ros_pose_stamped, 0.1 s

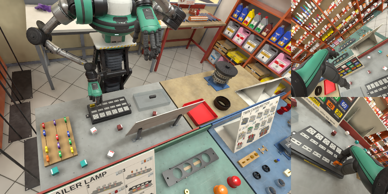R 310 -213 71, 4 -3 -100, 100 -4 5, 4, tips 14 37 125, 23 56 125, 6 56 125, -10 43 56, -22 42 51. L 490 -85 555, 0 0 -100, -100 0 0, 96, tips 15 12 123, 21 -106 124, 4 -106 125, -13 -107 122, -28 -104 102. Base. Camera 940 -365 871, -52 43 -74, 45 87 19
right_pose: {position: {x: 0.3099, y: -0.2134, z: 0.0712}, orientation: {x: 0.722, y: 0.691, z: 0.005, w: 0.027}}
right_gripper: {position: 0.0038}
right_thumb: {thumb_x: 0.0141, thumb_y: 0.0373, thumb_z: 0.1246}
right_index: {index_x: 0.0235, index_y: 0.0560, index_z: 0.1249}
right_middle: {middle_x: 0.0056, middle_y: 0.0563, middle_z: 0.1253}
right_ring: {ring_x: -0.0100, ring_y: 0.0431, ring_z: 0.0557}
right_little: {little_x: -0.0219, little_y: 0.0415, little_z: 0.0507}
left_pose: {position: {x: 0.4897, y: -0.0847, z: 0.5547}, orientation: {x: 0.707, y: -0.707, z: 0.000, w: 0.001}}
left_gripper: {position: 0.0960}
left_thumb: {thumb_x: 0.0151, thumb_y: 0.0120, thumb_z: 0.1231}
left_index: {index_x: 0.0211, index_y: -0.1057, index_z: 0.1242}
left_middle: {middle_x: 0.0040, middle_y: -0.1062, middle_z: 0.1253}
left_ring: {ring_x: -0.0125, ring_y: -0.1069, ring_z: 0.1216}
left_little: {little_x: -0.0281, little_y: -0.1044, little_z: 0.1022}
base: {forward: 0.0000, left: 0.0000, turn_left: 0.000}

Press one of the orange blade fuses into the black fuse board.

right_pose: {position: {x: 0.3108, y: -0.2129, z: 0.0629}, orientation: {x: 0.722, y: 0.691, z: 0.005, w: 0.026}}
right_gripper: {position: 0.0000}
right_thumb: {thumb_x: 0.0158, thumb_y: 0.0544, thumb_z: 0.1186}
right_index: {index_x: 0.0214, index_y: 0.0472, index_z: 0.1213}
right_middle: {middle_x: 0.0053, middle_y: 0.0476, middle_z: 0.1208}
right_ring: {ring_x: -0.0101, ring_y: 0.0434, ring_z: 0.0555}
right_little: {little_x: -0.0213, little_y: 0.0411, little_z: 0.0510}
left_pose: {position: {x: 0.4901, y: -0.0847, z: 0.5545}, orientation: {x: 0.707, y: -0.707, z: 0.000, w: 0.001}}
